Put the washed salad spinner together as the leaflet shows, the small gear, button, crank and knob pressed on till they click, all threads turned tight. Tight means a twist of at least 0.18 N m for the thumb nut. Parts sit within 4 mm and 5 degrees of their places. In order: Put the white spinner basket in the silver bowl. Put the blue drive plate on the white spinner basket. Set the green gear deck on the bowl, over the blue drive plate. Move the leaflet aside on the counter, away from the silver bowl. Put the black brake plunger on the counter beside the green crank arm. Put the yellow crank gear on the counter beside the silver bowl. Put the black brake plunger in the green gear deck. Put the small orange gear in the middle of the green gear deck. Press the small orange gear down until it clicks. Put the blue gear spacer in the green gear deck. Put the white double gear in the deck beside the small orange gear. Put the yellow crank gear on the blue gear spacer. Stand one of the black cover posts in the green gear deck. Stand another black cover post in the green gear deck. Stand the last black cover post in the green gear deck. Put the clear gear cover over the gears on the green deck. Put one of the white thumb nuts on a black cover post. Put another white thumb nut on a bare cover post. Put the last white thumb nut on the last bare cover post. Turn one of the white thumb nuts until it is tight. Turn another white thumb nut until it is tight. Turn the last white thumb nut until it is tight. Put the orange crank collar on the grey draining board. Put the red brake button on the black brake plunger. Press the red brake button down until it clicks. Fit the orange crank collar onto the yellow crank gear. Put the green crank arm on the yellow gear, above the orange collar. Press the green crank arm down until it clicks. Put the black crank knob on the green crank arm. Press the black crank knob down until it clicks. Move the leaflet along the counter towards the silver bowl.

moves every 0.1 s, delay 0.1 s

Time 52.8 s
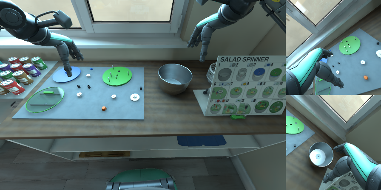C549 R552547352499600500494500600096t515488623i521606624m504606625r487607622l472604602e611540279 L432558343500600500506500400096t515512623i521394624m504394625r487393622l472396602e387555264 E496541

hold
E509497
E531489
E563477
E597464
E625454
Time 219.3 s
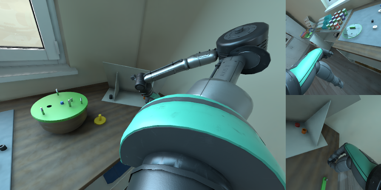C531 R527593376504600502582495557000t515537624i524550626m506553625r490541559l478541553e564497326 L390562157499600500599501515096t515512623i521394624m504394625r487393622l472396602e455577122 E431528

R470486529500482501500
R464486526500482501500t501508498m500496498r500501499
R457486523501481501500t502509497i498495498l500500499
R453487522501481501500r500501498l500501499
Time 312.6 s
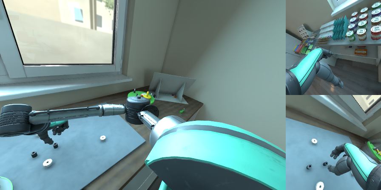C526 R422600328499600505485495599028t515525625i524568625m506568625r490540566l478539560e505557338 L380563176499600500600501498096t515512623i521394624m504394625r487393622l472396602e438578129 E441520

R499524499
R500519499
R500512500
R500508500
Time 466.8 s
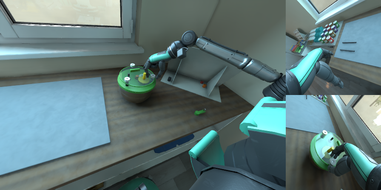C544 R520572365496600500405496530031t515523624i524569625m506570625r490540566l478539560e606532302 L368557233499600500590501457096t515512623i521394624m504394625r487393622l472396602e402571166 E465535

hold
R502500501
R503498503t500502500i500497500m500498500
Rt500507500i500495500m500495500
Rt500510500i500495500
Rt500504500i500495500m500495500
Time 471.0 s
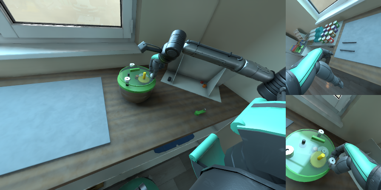C544 R520571366498600503489496599017t514531624i524562625m506563625r490543556l478542551e603531305 L368557233499600500590501457096t515512623i521394624m504394625r487393622l472396602e402571166 E465535

R500499501500527500500
R500499501500525500500e482496518
R500498501501516500500
hold
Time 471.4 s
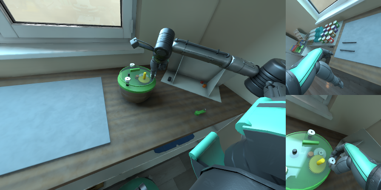C544 R520571366499600504524497597016t514531624i524562625m506563625r490543556l478542551e597531312 L368557233499600500590501457096t515512623i521394624m504394625r487393622l472396602e402571166 E465535

R501499500500501499500
hold
R501499500
R501499500500502500500
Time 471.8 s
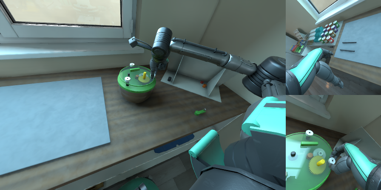C544 R520571366500600504527496596016t514531624i524562625m506563625r490543556l478542551e596530313 L368556233499600500590501457096t515512623i521394624m504394625r487393622l472396602e402571166 E465535

R501499500500511500500
R501499500500520500500
R501499501500525500500
R501499501500525500500
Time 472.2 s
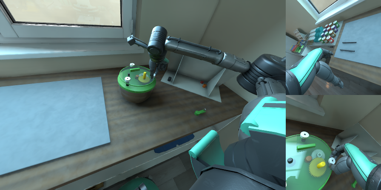C544 R520571366500600504544497590016t514531624i524562625m506563625r490543556l478542551e592530316 L368557233499600500590501457096t515512623i521394624m504394625r487393622l472396602e402571166 E465535

R501499500500516499500
R501499500500507499500
hold
hold
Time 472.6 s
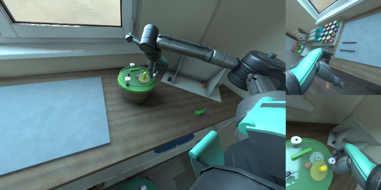C544 R520571367501600503561497579016t512531624i524561625m506563625r490543556l478542551e587530320 L368557233499600500590501457096t515512623i521394624m504394625r487393622l472396602e402571166 E465535

R502499500500511500500t508526490i497488496m500488495
R501499501500521500500e484494509
R501499501500519500500e484490508
hold
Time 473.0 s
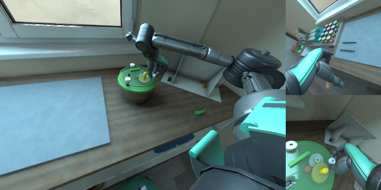C544 R520571367502600503574497567016t512531624i524561625m506563625r490543556l478542551e583530322 L368557233499600500590501457096t515512623i521394624m504394625r487393622l472396602e402571166 E465535

Rt509525490i498489496
Rt509525491m500489495
R501499500500500500500t509523491i498490496
R501499500500498500500t508522492i497491497m500490496
R501499500500494500500t508521493
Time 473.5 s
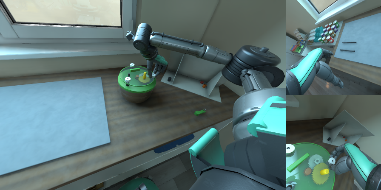C544 R520571367502600503577496564016t513531624i525561625m506563625r490543556l478542551e581528322 L368557233500600500590501457096t515512623i521394624m504394625r487393622l472396602e402571166 E465535

R501499500500492500500m500491496
R501499500500491500500t507518494i498492497m500492496
R501499500500493500500t503509498i499496499m500496499
Rt499500500i501500500m500501500
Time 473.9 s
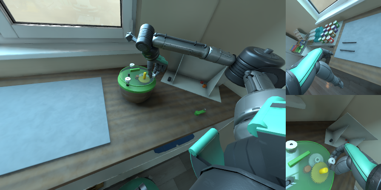C544 R520571367502600504569496572017t514530624i524562625m506563625r490543556l478542551e584528321 L368557233499600500590501457096t515512623i521394624m504394625r487393622l472396602e402571166 E465535

Rt499499500i500501500
Rt499499500i500502500m500502500
Rt500499500i499502500m500502500
Rt500497499i500504500m500504500
Rt501495499i500505500m500505500r500498503l501498502
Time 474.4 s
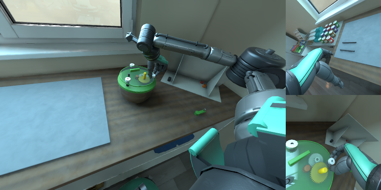C544 R520571367502600504568496573022t513527625i524564625m506565625r490543556l478542551e584528321 L368557233499600500590501457096t515512623i521394624m504394625r487393622l472396602e402571166 E465535

Rr500498506l500499503
Rt501498500i500503500m500502500r500499504l501498506
Rr500500503l500499503
Rr500500502l501498503
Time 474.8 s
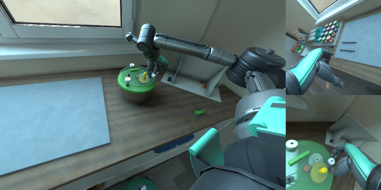C544 R520571367502600504568496573032t514523624i524569625m506570625r490541561l478540554e584528321 L368557233499600500590501457096t515512623i521394624m504394625r487393622l472396602e402571166 E465535

Rl501499503
Rr500500502
Rr500500502
Rr500500502l500500501
R498499500500490500500r500500502
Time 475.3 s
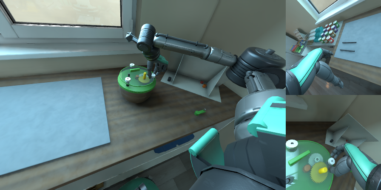C544 R520571367502600504568496573032t514523624i524570625m506570625r490541564l479539559e584528321 L368557233499600500590501457096t515512623i521394624m504394625r487393622l472396602e402571166 E465535

R496499501500475500500
R497499500500462501500r500499501
R499499499499453501500
R501500498499449500500
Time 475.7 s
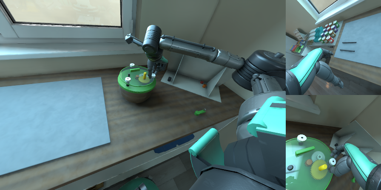C544 R519571367500600504543496590032t514523624i524570625m506570625r490541565l479538559e591529317 L368557233500600500590501457096t515512623i521394624m504394625r487393622l472396602e402571166 E465535

R501500499500447500500
R500500499500447501500
R500499499500447502500
R501499499500448502500
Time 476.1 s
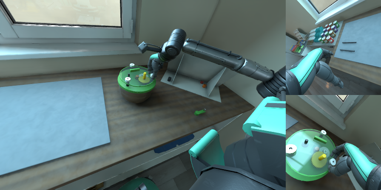C544 R519571367499600502471498596032t514523624i524570625m506570625r490540566l479538559e604531304 L368557233499600500590501457096t515512623i521394624m504394625r487393622l472396602e402571166 E465535

R502500499500449502500
R501499500500453502500
R501499501500458502500
R500500500500471501500
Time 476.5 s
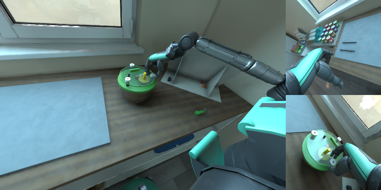C544 R519571366497600501416497554032t514523624i524570625m506570625r490540566l479538559e607532301 L368557233499600500590501457096t515512623i521394624m504394625r487393622l472396602e401571166 E465535

R500502500500486501500
R500503499
R500504499
R500503500
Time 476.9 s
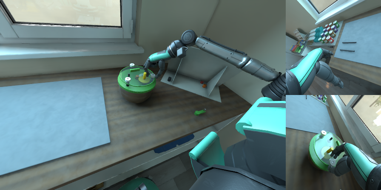C544 R519572366496600500404496529032t514523624i524570625m506570625r490540566l479538559e605532303 L368557233499600500590501457096t515512623i521394624m504394625r487393622l472396602e402571166 E465535

hold
hold
R503500502
R504497503t501502500i500498500m500498500
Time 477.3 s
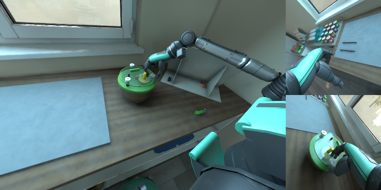C544 R519572366495600500405495530031t514523624i524569625m506569625r490540566l479538559e605532303 L368557233499600500590501457096t515512623i521394624m504394625r487393622l472396602e402571166 E465535

R504497503t501508500i500495500m500496500
Rt501510500m500495500
Rt500504500i500495500m500496500
Rt500498500i500495500m500496500
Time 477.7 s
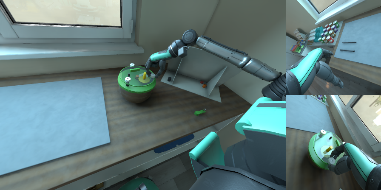C544 R521571367496600500405496530021t515529624i524565625m506566625r490540566l479538559e605532303 L368557233499600500590501457096t515512623i521394624m504394625r487393622l472396602e402571166 E465535

Ri500499500m500496500
Rt501511497i499495498m500496498r500500499l500501500
Rt502522493i498491496m500493496r500500497l501501498
Rt503529489i498487495m499489494
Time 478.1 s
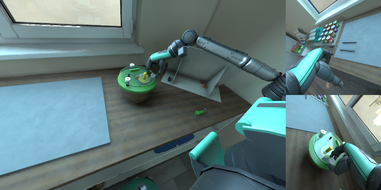C544 R521571367496600500405496530019t515529624i524563625m506562625r490540565l478539559e605532303 L368557233499600500590501457096t515512623i521394624m504394625r487393622l472396602e402571166 E465535

Rt503527490r500500497l501501497
R499499500500502500500t503525491i498486496r500500497
R499499500500511500500m500490496l500500498
R499499500500521500500r500500497l500500498
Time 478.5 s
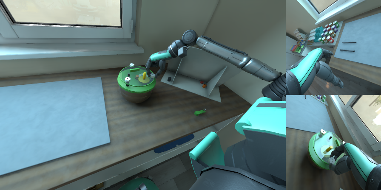C544 R521571367496600500405496532016t514531624i524563625m505562624r490540561l479540556e605532303 L368557233499600500590501457096t515512623i521394624m504394625r487393622l472396602e402571166 E465535

R500499500500526500500l500500498
R500499500500525500500t506522492i498489496m500491496r500501497l500501498
R500499500500516500500t507517495i498492497m500492497r500501497l500501498
Rt508520493i498491496m500491496l500501498
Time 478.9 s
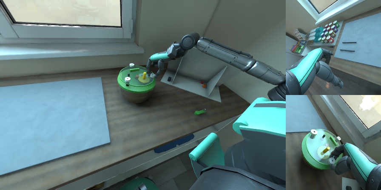C544 R520571367496600501421496561016t511531623i524562625m506563624r490540559l478540553e608532300 L368557233499600500590501457096t515512623i521394624m504394625r487393622l472396602e402571166 E465535

R500499501t509523492i497489496m499489495r500501498l500501498
Rt509526490i497488496m499488495
R500499500501503500500r500502499
R500499500500513499500
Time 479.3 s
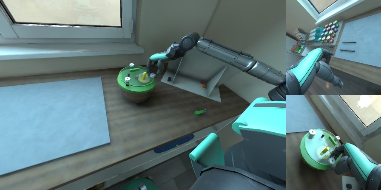C544 R520571367496600501423496563016t512531624i524563625m506562624r490541556l478542551e608531300 L368557233499600500590501457096t515512623i521394624m504394625r487393622l472396602e401571166 E465535

R500499501500522500500t509526490m500489495
R499499501500518500500
hold
R500499500500502500500
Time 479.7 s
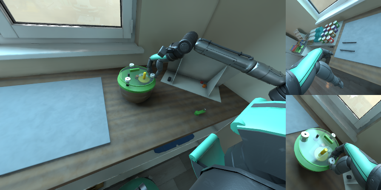C544 R520571367496600502438496579016t512531624i523562625m506562624r490543556l478542551e608531300 L368557233499600500590501457096t515512623i521394624m504394625r487393622l472396602e402571166 E465535

hold
hold
R500500501500513499500
R500500501500524499500t510526490
R499499501501519500500
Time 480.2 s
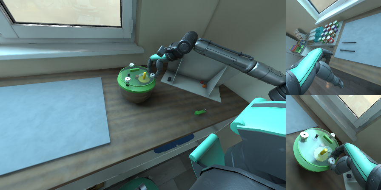C544 R520571367497600502444497582016t512531624i523562625m506562624r490543556l478542551e607531300 L368557233499600500590501457096t515512623i521394624m504394625r487393622l472396602e401571166 E465535

R500499501501508500500
R500499501t512527489
hold
R500499501500503500500
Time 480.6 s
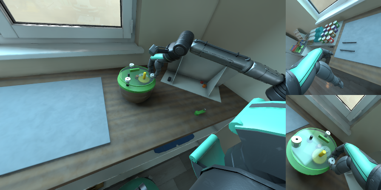C544 R520571367497600503458496591016t512531624i524562625m506562624r490543556l478542551e607531301 L368557233499600500590501457096t515512623i521394624m504394625r487393622l472396602e402571166 E465535

R500499501500513500500
R500499501500522500500
R499499501500518500500
hold
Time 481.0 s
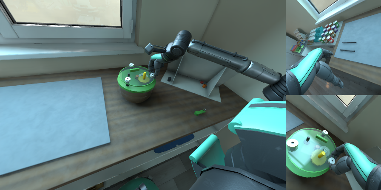C544 R520571368497600503473496596016t512531624i524562625m506562624r490543556l478542551e605531303 L368557233499600500590501457096t515512623i521394624m504394625r487393622l472396602e402571166 E465535

hold
R500499501500501500500t514527489
hold
R500499501500503500500
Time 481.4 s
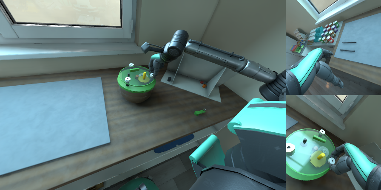C544 R520571368497600503479496598016t512531624i524562625m506562624r490543556l478542551e604531304 L368557233499600500590501457096t515512623i521394624m504394625r487393622l472396602e401571166 E465535

R500500501500513500500
R500499501500523500500
R500499501500519499500t515528488
hold
